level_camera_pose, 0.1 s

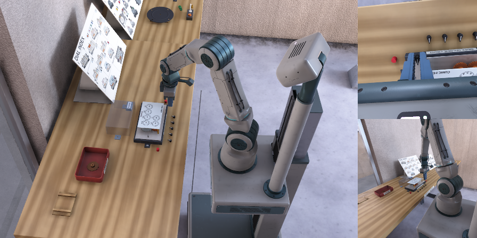R -15 1420 1339, 0 100 0, -10 0 -100, 9. Base. Camera 1489, 1 75 66, 100 -2 0
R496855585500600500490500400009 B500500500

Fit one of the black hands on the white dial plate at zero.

R486848583500600500490500400000
